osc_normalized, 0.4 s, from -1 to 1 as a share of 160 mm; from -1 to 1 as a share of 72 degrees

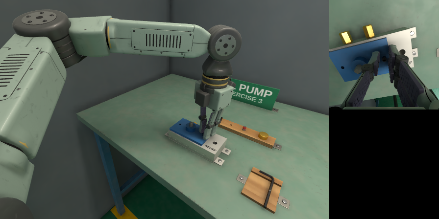R 621 -254 65, 0 1 -100, -73 -68 -1, 16. Camera 221 -183 373, 85 12 -52, 13 -99 -1

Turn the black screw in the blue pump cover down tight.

[-0.001, -0.001, -0.010, 0.001, 0.000, 0.004, 0.73]
